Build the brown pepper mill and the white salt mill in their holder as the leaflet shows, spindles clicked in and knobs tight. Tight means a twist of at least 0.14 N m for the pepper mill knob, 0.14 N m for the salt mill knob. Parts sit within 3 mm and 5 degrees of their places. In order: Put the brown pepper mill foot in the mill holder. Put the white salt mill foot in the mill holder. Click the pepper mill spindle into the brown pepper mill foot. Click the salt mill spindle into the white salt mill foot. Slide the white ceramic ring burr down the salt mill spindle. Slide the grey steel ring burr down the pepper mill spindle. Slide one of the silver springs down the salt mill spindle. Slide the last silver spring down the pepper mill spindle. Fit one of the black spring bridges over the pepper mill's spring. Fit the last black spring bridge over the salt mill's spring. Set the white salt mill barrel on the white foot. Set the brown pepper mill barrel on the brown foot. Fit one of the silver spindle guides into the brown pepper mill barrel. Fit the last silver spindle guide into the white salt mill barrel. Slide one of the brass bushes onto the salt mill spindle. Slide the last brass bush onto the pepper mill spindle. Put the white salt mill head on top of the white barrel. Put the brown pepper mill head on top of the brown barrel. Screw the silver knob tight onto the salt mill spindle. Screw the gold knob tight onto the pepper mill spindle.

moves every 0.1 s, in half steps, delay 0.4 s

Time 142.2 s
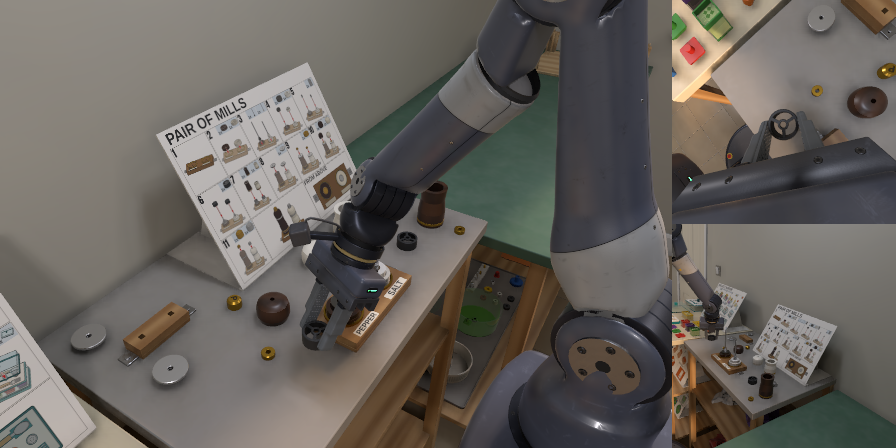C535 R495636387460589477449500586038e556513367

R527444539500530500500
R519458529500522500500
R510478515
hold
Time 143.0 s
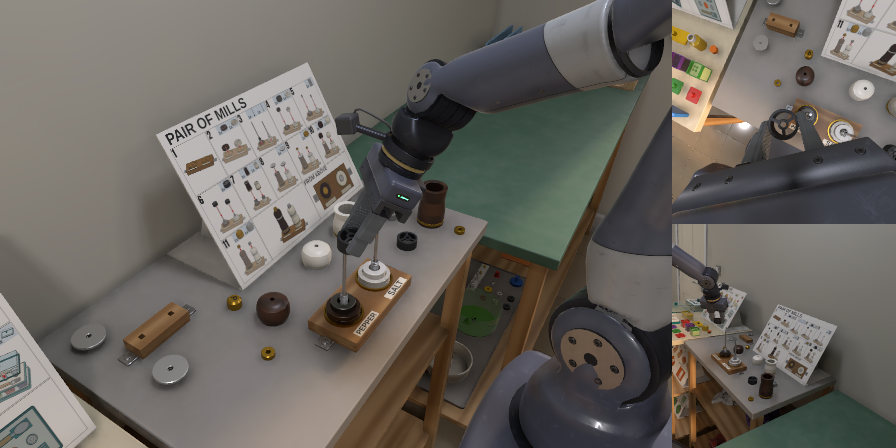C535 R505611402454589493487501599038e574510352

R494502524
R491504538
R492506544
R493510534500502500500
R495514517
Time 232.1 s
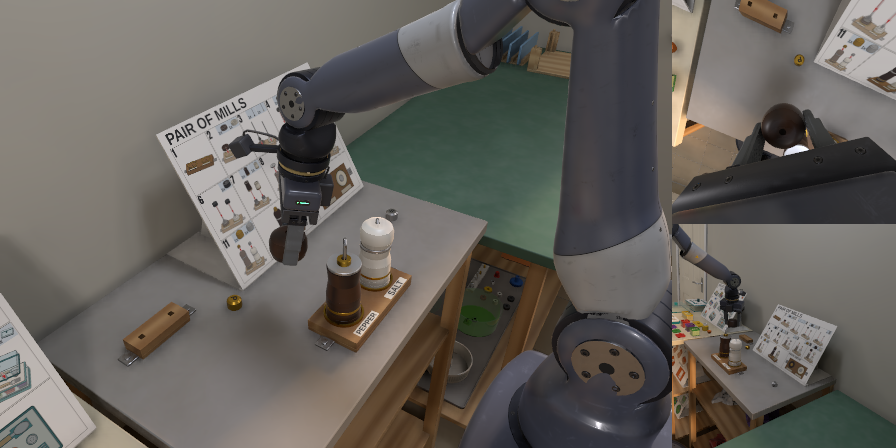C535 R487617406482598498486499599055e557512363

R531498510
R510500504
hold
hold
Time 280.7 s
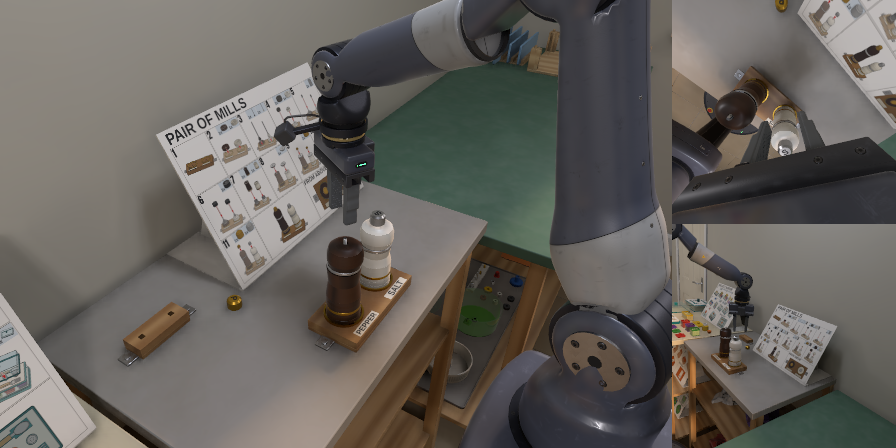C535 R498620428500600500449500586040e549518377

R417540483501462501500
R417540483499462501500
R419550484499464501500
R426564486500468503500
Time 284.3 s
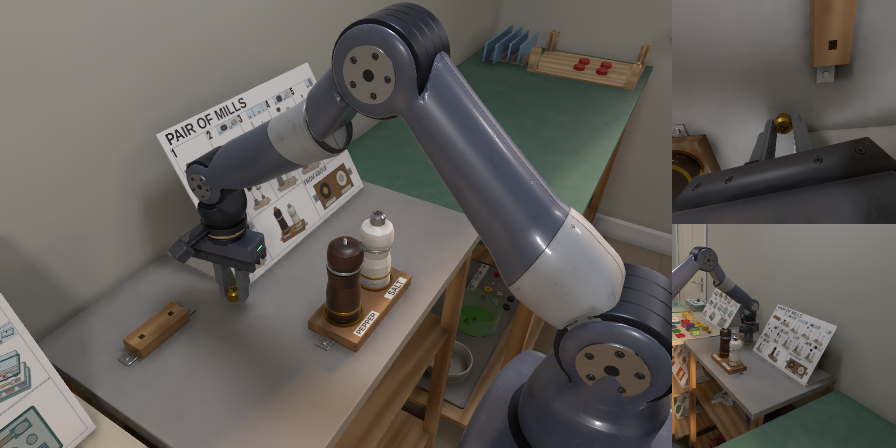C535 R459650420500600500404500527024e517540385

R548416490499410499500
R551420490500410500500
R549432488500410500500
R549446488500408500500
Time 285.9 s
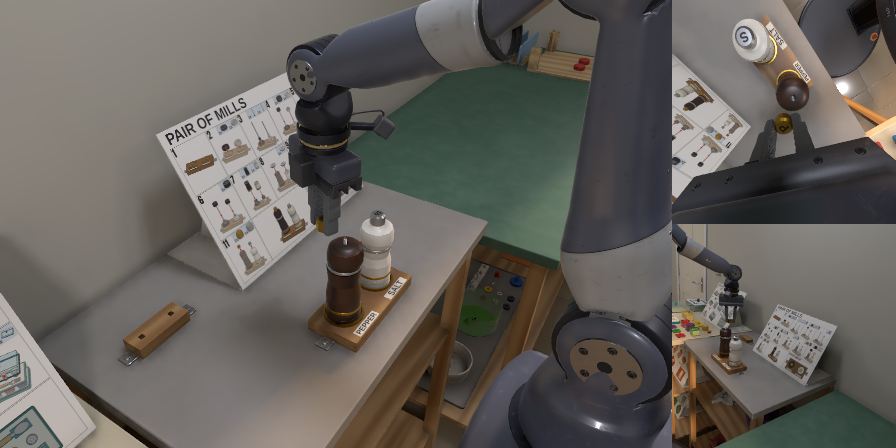C535 R497612412499600500564501423024e555513366

hold
R511500500
R523504499
R523510499
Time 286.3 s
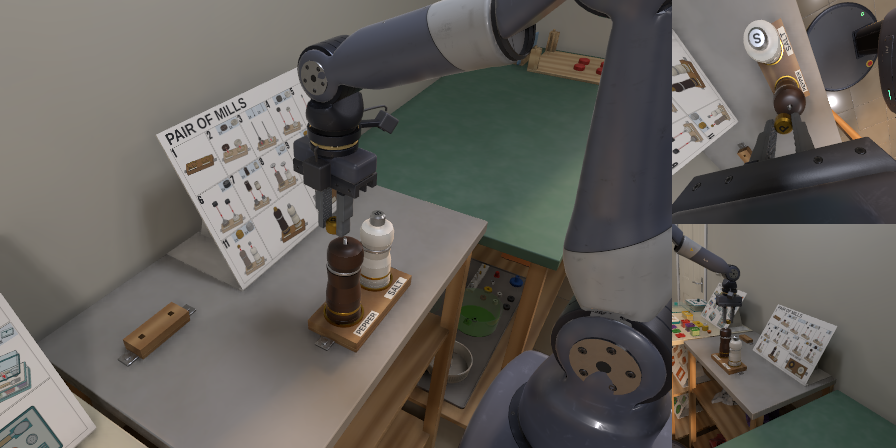C535 R500612411500600500576500435024e557513365

R514514500
R506516500
R503514500
R501510501
R501508501
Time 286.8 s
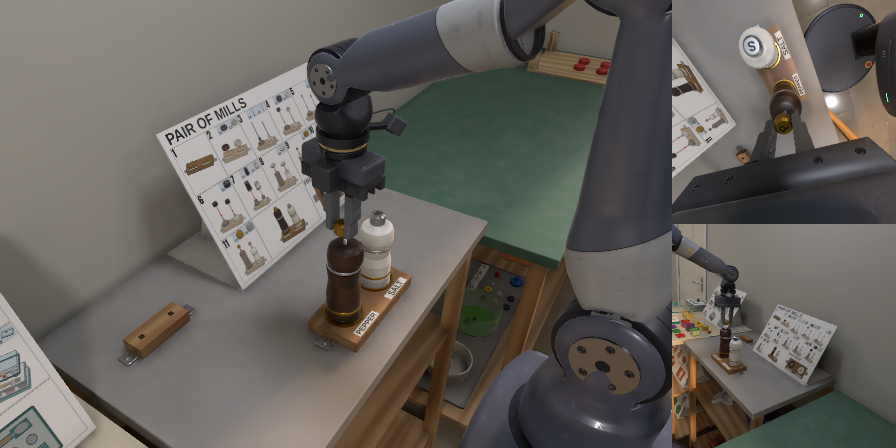C535 R503614411500600500576500435024e559512364

hold
hold
R500502500500520500500
R500502500501544499500
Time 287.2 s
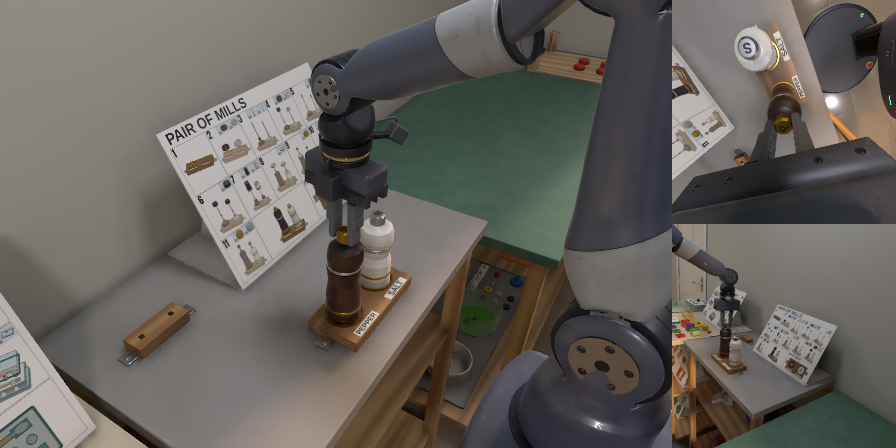C535 R503617411500600500576500435024e558513365

R501502501501568499500
R501502501501588501500
R501502501501598501500
R501502501500602500500
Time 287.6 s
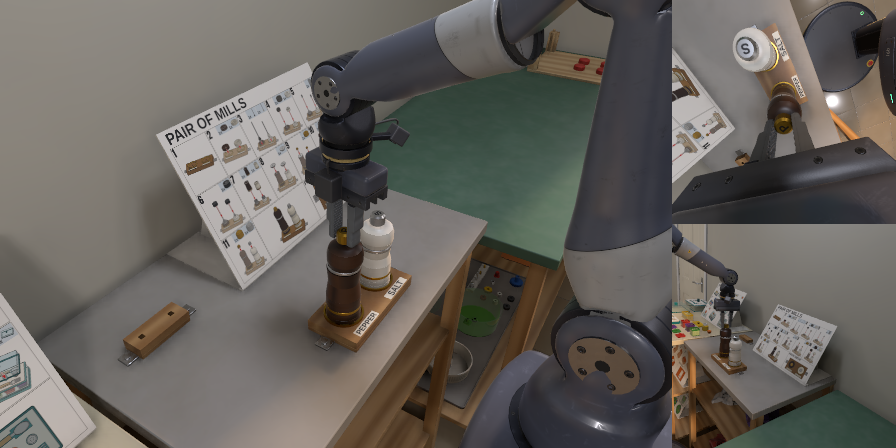C535 R503617411500600500569500428024e558513365

R501502501500600500500
R501502501501600501500
R500502500503602500500
R501502501501600499500
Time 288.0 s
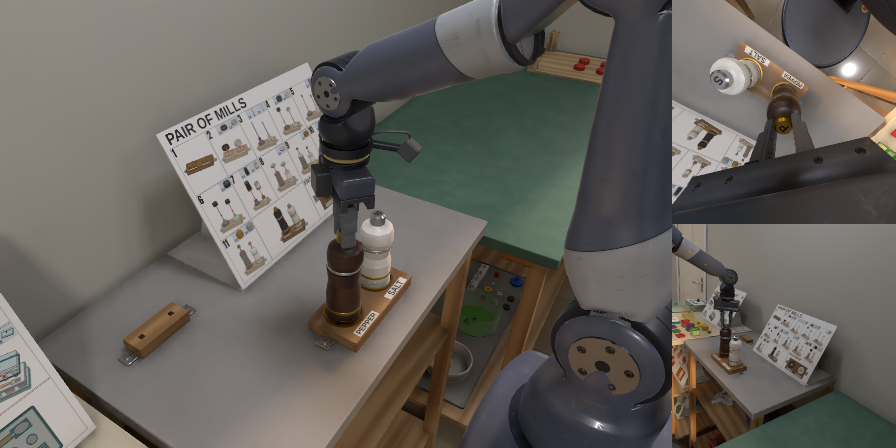C535 R503617411500600501511501401024e558513365

R501502501500600500500
R503502500500602500500
R501502499500600500500
R501502499500600500500
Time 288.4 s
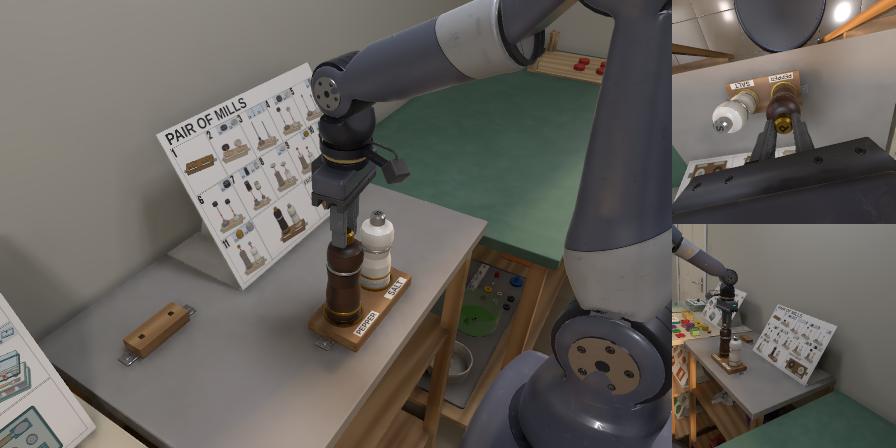C535 R503617411500600501441501419024e558513365

R501502499500600500500
R501502499500600500500
R500502500500600500500
R500502500501602499500
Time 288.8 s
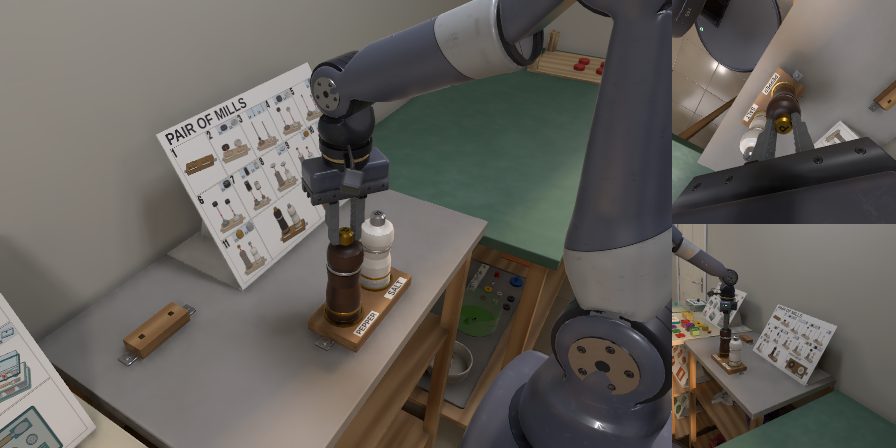C535 R504617411500600501404500471024e558513365

R501504499503600500500
R501504499501600501500
R500504500500598500500
R500504500500600500500
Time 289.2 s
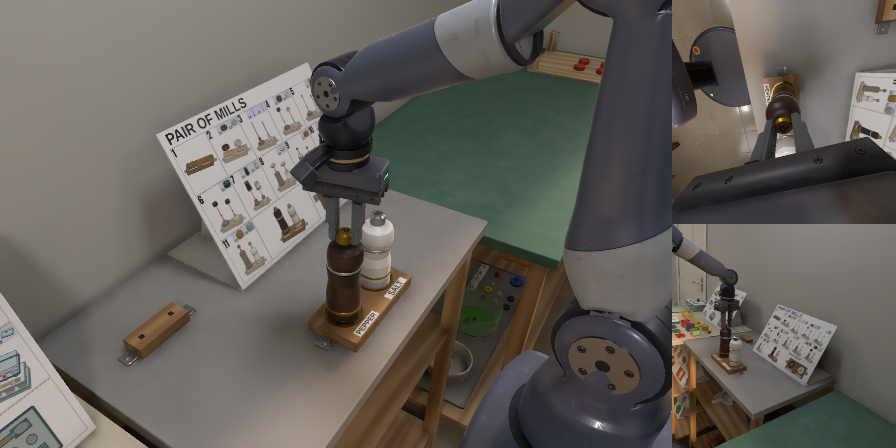C535 R504617411501600500414500552024e557513365

R500504500501600501500
R500504500501596501500
R500502500500580500500
R500502500500558500500
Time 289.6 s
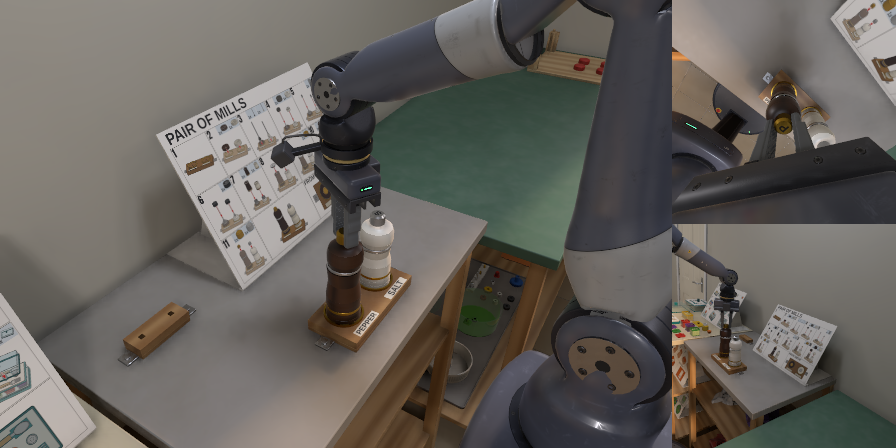C535 R504617411501600500472500596024e558513365

R500502500500532500500
hold
hold
R501502501500500500511
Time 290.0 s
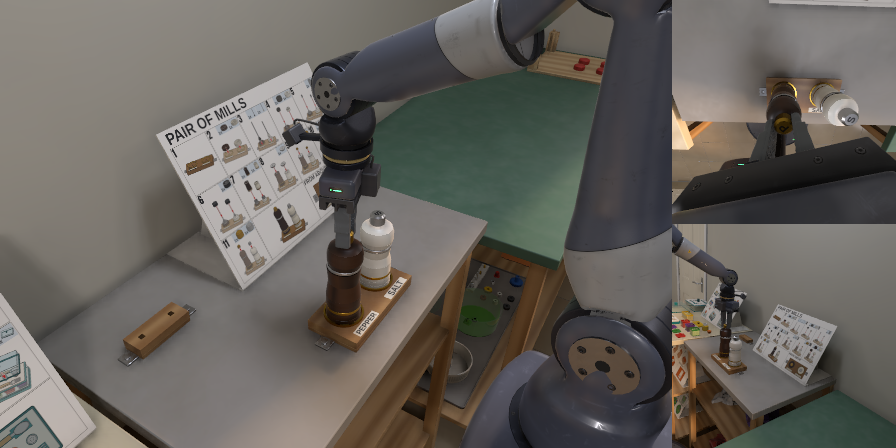C535 R504617411500600500534500594024e558513365

R501500501500496500500
R501500501500480500500
R501498501500460500500
R501498501500434500500
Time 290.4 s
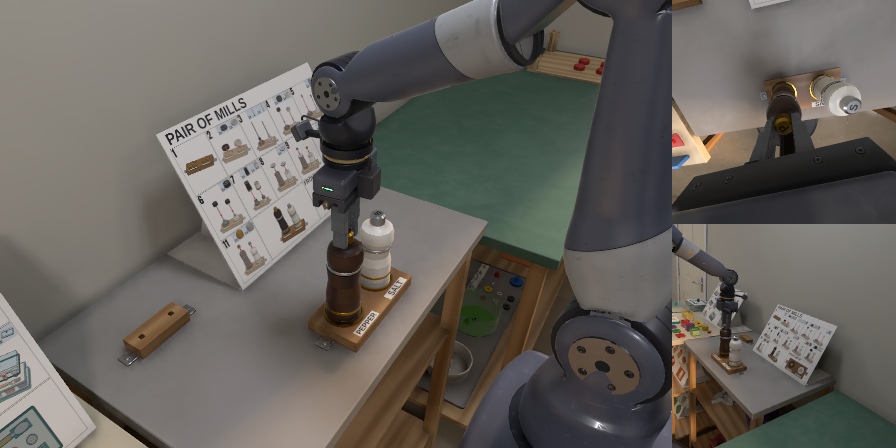C535 R504617411500600500543500590024e558513365

R501498501500414500500
R500500500500406500500
R500500500500404500500
R500500500500406500500
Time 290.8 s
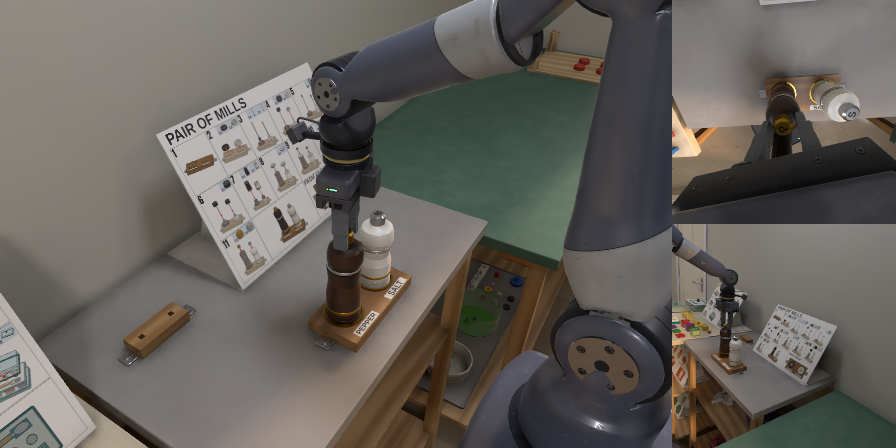C535 R504617411501600500522500598035e558513365

R500498500499404501500
R500498500497404500500
R500498500499404499500
R500500500500404500500
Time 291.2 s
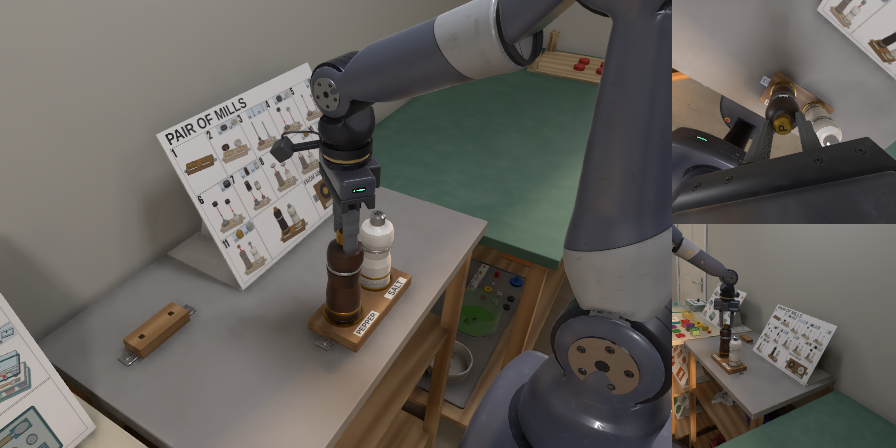C535 R504617411501600501454499589035e558513365

R501500499500404500500
R501500499500404500500
R501500499500404500500
R501498501497404500500
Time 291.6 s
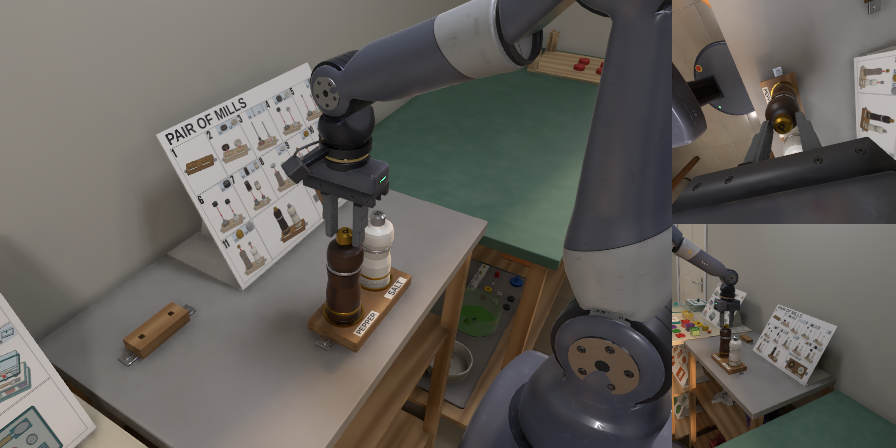C535 R503617411501600501407500536035e558513365

R501498501499404499500
R501500499500404500500
R501500499500406500500
R501500501499404499500
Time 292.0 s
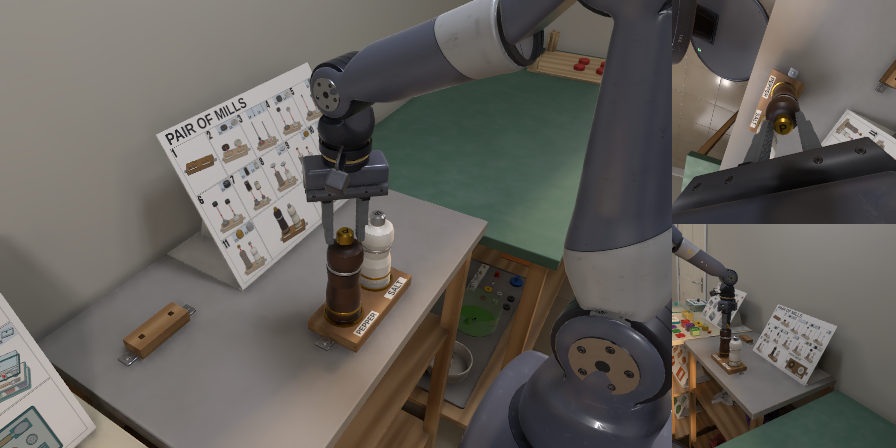C535 R504617411500600501406500466035e558513365

R501500501499404499500
R501498499499404501500
R501498499499404501500
R501500501500404500500
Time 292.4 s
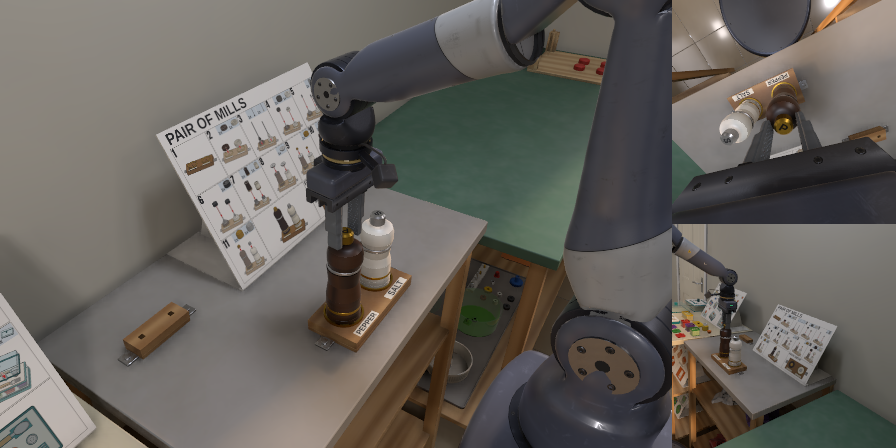C535 R504617411500600501452501412035e558513365

R501500501500406500500
R501500499500406500500
R501500499500402500500
R500498500500404500500
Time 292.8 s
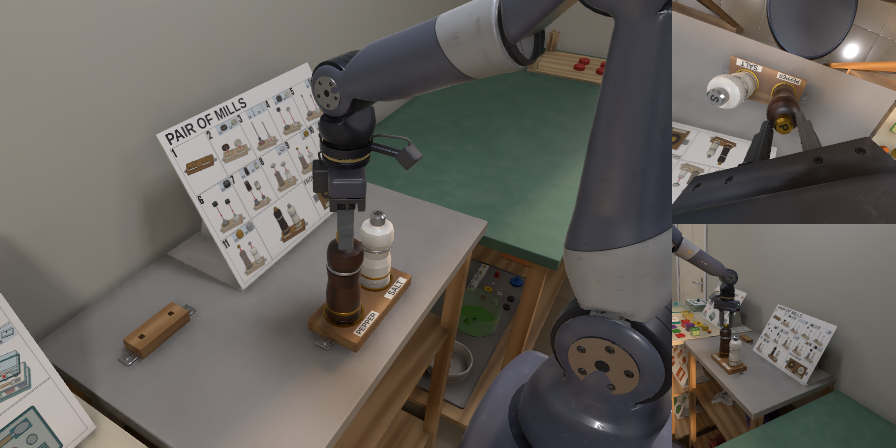C535 R504617411500600500522500403035e558513365

R501498501500404500500
R501500501500404500500
R500500500499406499500
R501500499499406499500
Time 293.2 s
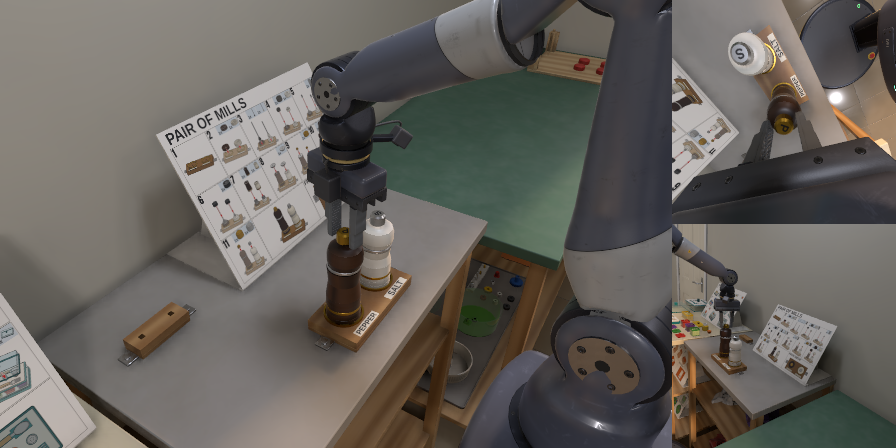C535 R504617411500600501575500434035e558513365

R503500500500408500500
R501498501499424501500
R500498500500444500500
R500500500500470500500
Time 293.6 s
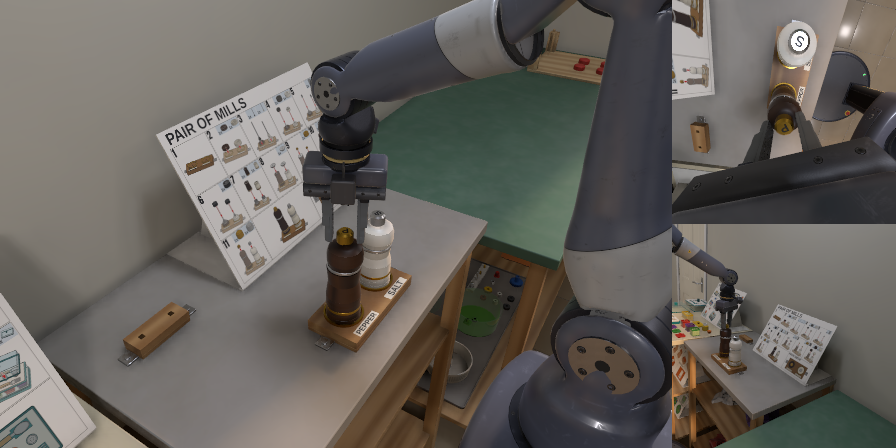C535 R503617411501600500600499509035e558513365

hold
hold
hold
R503498500
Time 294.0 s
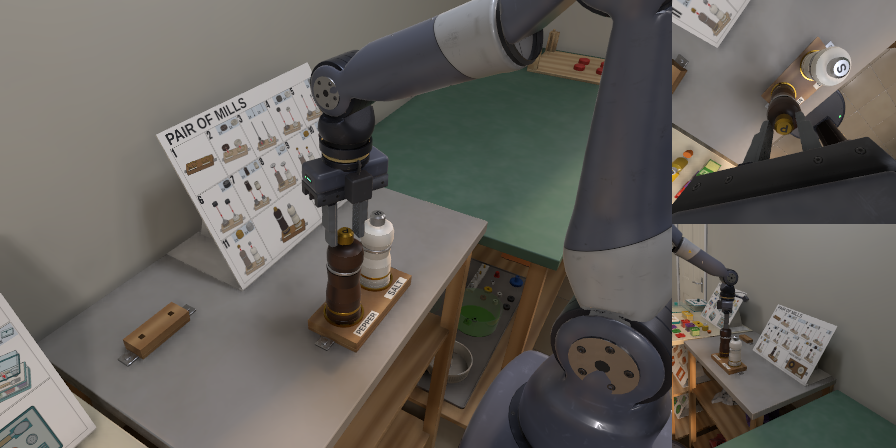C535 R503617411501600501583499556035e558513365

R504498498499500501465
hold
hold
R501500501
R501500501500504500500
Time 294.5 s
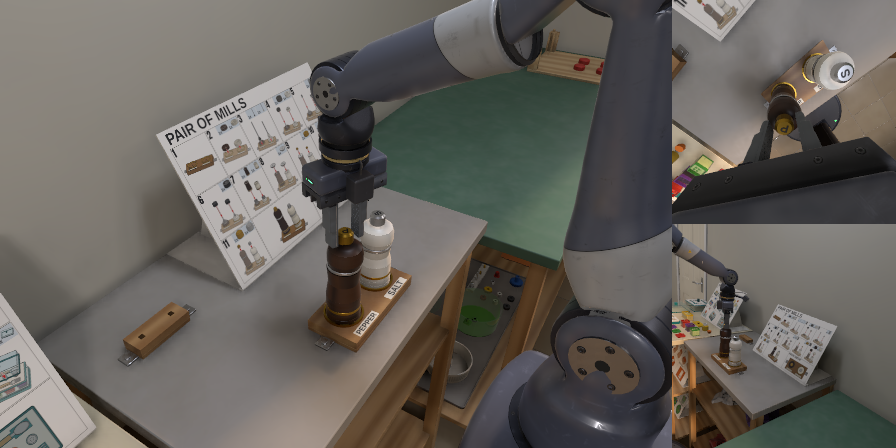C535 R504617411500600500582500557035e558513365

R501500501500530500500
R501500501500558500500
R501500501501584499500
R501500501501600499500
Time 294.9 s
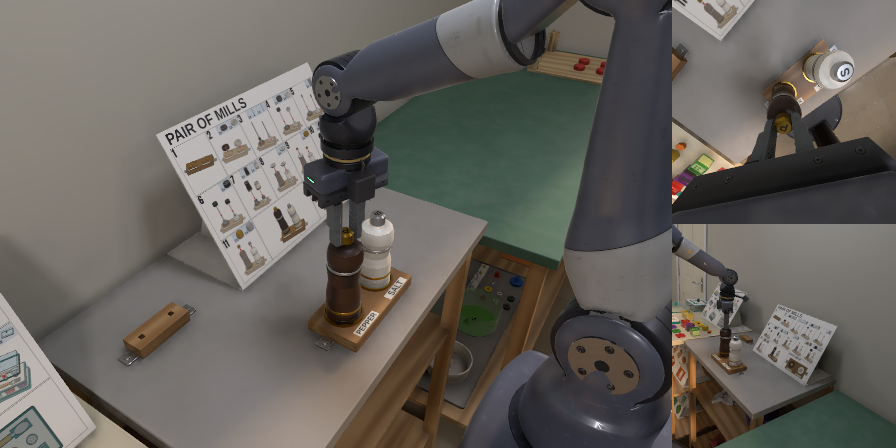C535 R504617411500600500582500557024e558513365

R501500501500606500500
R504500501500606500500
R504500501501608499500
R504500501501608499500
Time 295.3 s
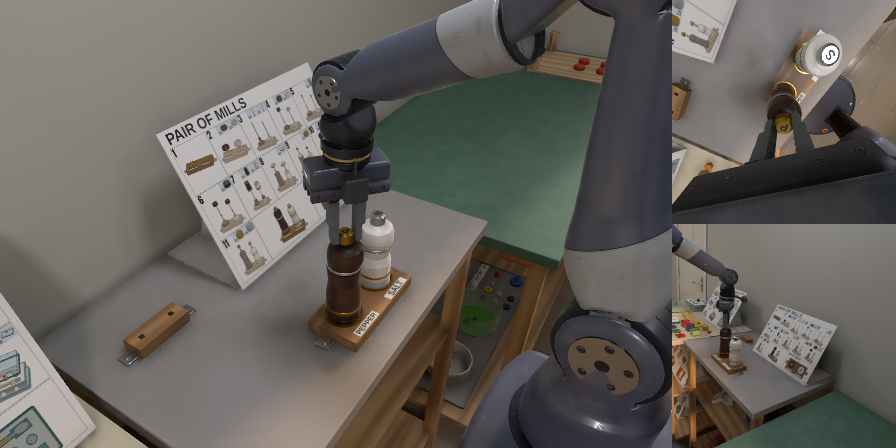C535 R504617411500600500599500512024e558513365

R504500501501608499500
R504500501499608499500
R504500501499606499500
R504500501501608499500
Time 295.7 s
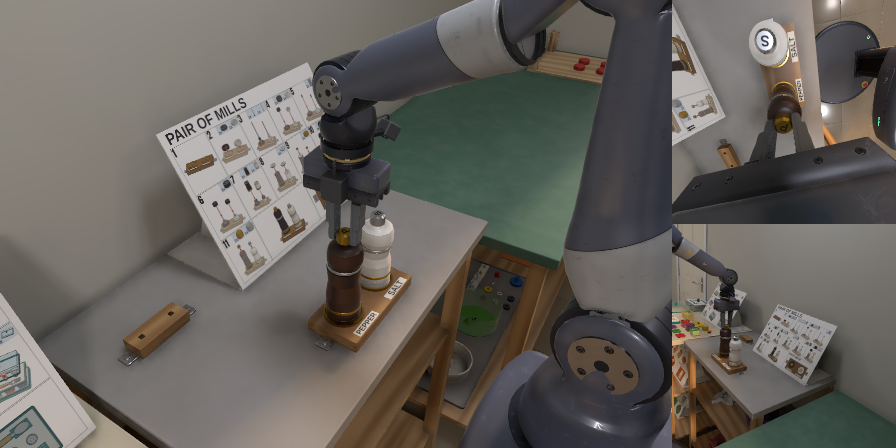C535 R504617411499600500578501437024e558512365

R506500500501606499500
R506500500499608499500
R506500500499610499500
R504500498501608499500
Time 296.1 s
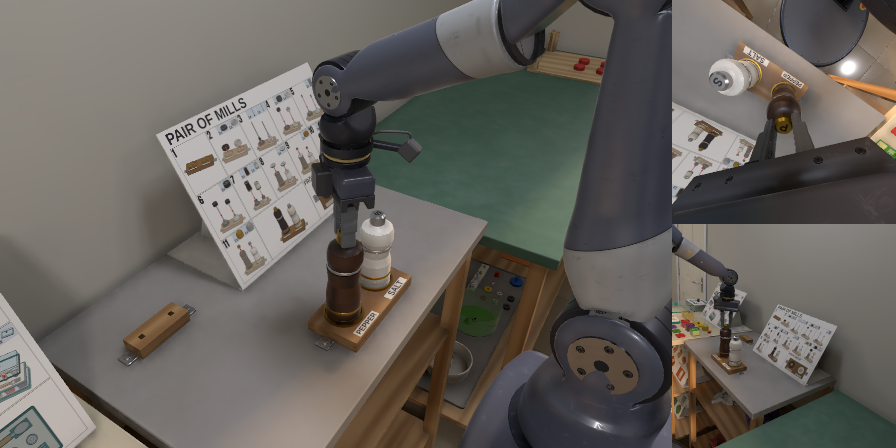C535 R504617411499600500509500400024e558513365

R504500498501608499500
R504500498499608499500
R504500498499608499500
R504500498500608500500
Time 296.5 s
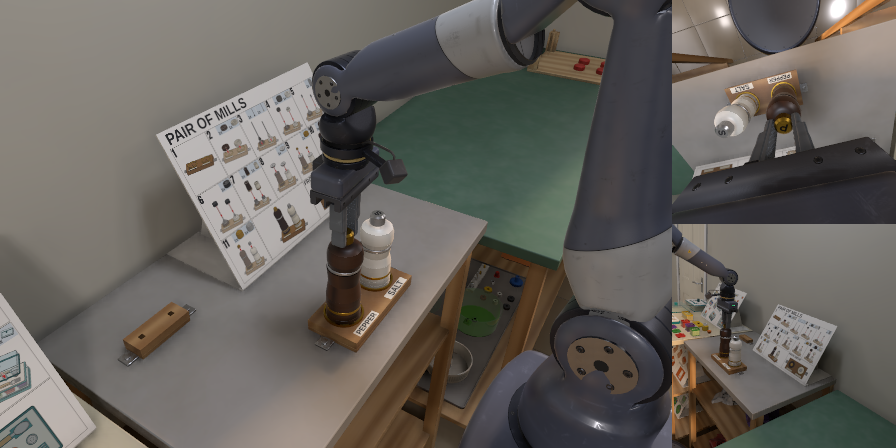C535 R504617411499600500434500425024e558513365

R504500498500608500500
R503500500499608499500
R503500500499608499500
R501500499501606499500
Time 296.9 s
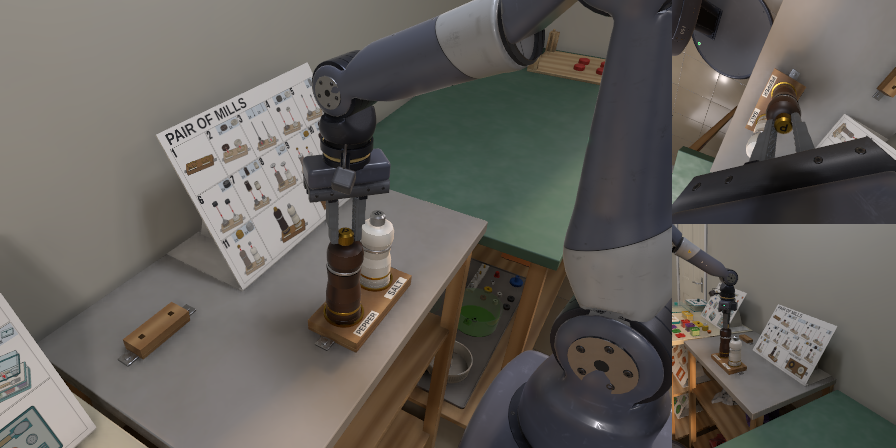C535 R504617411500600500400500495024e558513365

R501500499501608499500
R503500500500608500500
R503500500500606500500
R501500499500604500500
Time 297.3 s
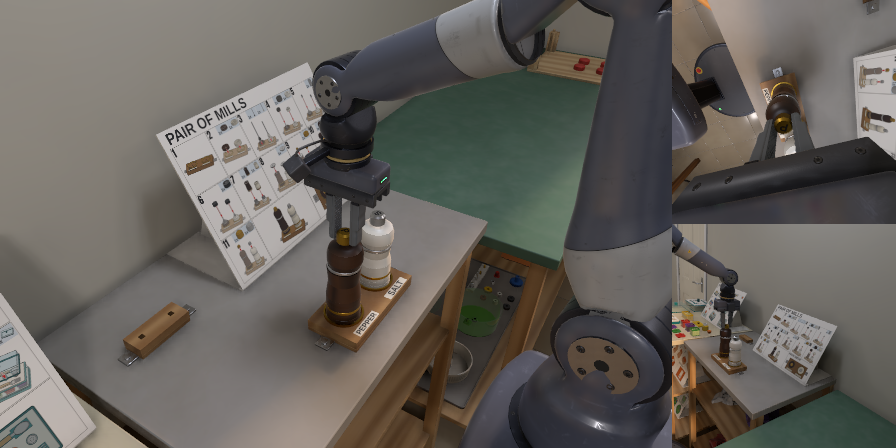C535 R504617411499600500428500569024e558513365

R501500499500592500500
R501500501500572500500
R501500501500542500500
R501500501500514500500
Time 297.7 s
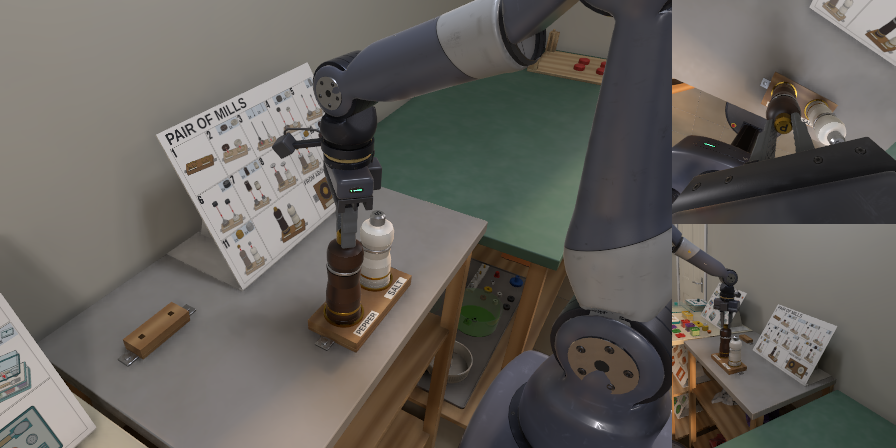C535 R504617411500600500500500600024e558513365

hold
hold
R501500501500500500511
hold
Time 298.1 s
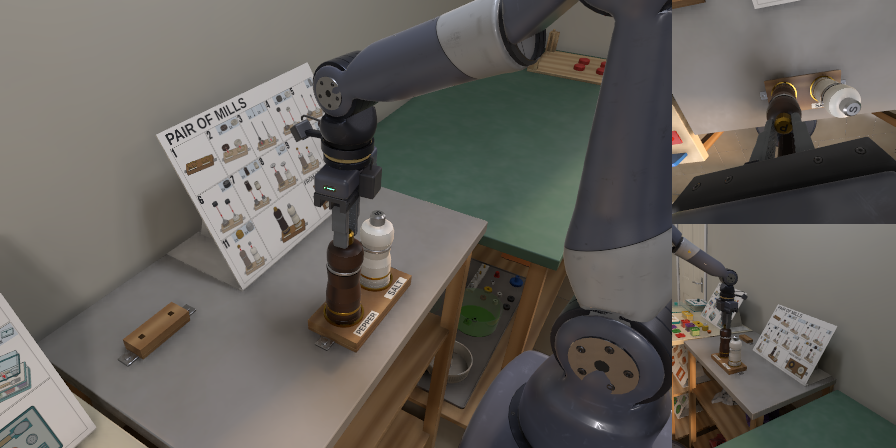C535 R504617411499600500542500591024e558513365

hold
R501500499
R501500499500484500500
R501500499500456500500
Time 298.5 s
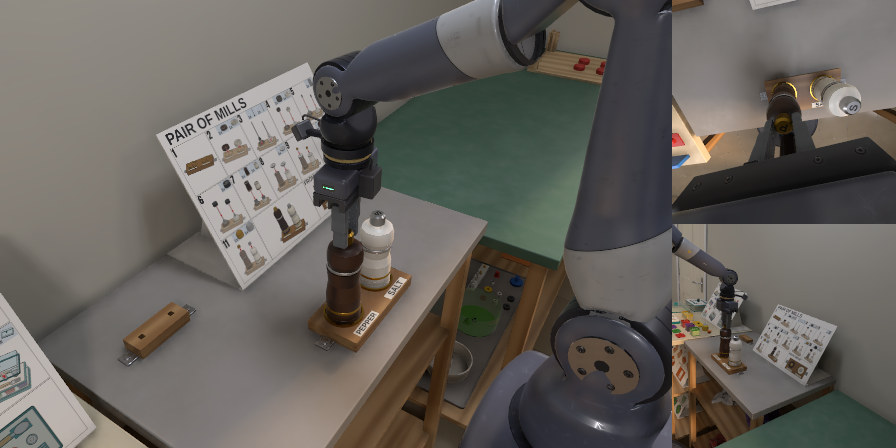C535 R504617411500600500542500591034e558513365

R500498500500430500500
R500498500500408500500
R501500501500398500500
R503500500500392500500
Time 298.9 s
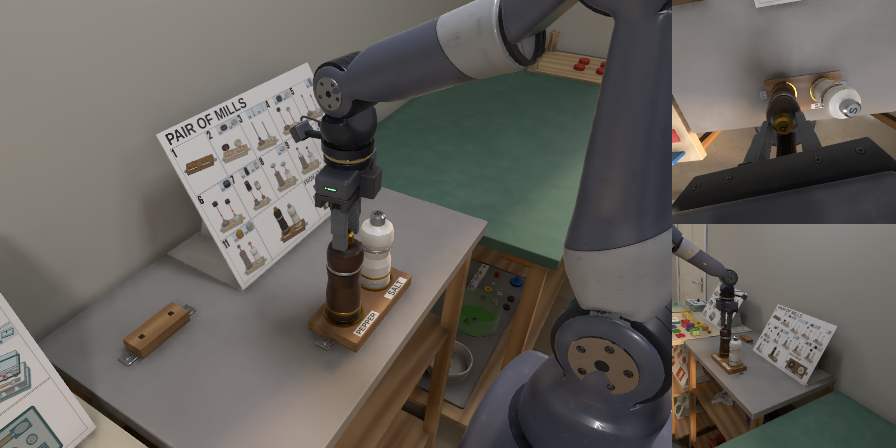C535 R504617411500600500528500596035e558513365

R503500500500392500500
R500500500499392501500
R500500500499392501500
R501498501500394500500
